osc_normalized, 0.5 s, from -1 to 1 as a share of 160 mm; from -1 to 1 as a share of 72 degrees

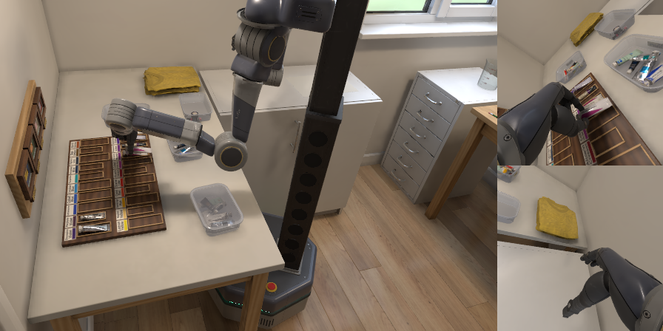R 252 -460 153, 0 0 -100, 100 0 0, 96, tips 15 -12 123, 21 106 124, 4 106 125, -13 107 122, -28 104 102. L 449 256 67, 7 -4 -100, -47 88 -7, 7, tips 15 -31 124, 16 -60 125, 7 -45 63, -10 -42 56, -22 -42 51. Base. Camera -73 1126 804, 13 -77 -63, -97 -23 9

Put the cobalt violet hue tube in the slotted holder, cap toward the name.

[0.000, 0.000, 0.000, 0.000, 0.000, 0.000, -1.00, 0.000, 0.000, 0.000, 0.000, 0.000, 0.000, 0.000, 0.000, 0.000, 0.000, 0.000, 0.000, 0.000, 0.000, 0.000, 0.017, 0.074, -0.037, 0.000, -0.001, 0.031, 1.00, 0.000, 0.000, 0.000, 0.000, 0.000, 0.000, 0.000, 0.000, 0.000, 0.000, 0.000, 0.000, 0.000, 0.000, 0.000, 0.000, 0.000, 0.000]
